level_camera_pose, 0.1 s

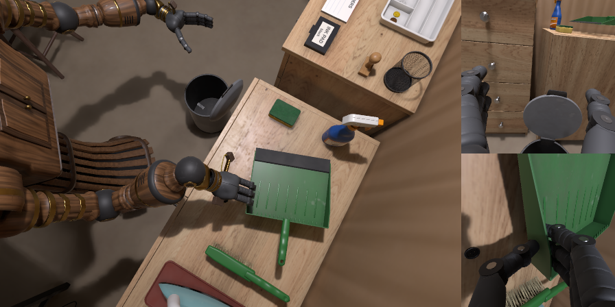R 43 854 42, 63 74 -21, 74 -66 -9, 0, tips 0 -7 143, 23 8 147, 0 8 147, -23 10 147. L -136 993 686, 83 7 -55, -55 -1 -84, 126, tips 0 76 145, 23 -74 147, 0 -74 147, -23 -74 147. Camera 1740, -1 98 20, 100 1 0
R511714261563574479574434491000t500500500i500500500m500500500r500500500 L466748422583507445445499416126t500500500i500500500m500500500r500500500

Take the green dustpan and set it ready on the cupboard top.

R511713259567574488574433503000t500522488i500483491m500483491r500483492
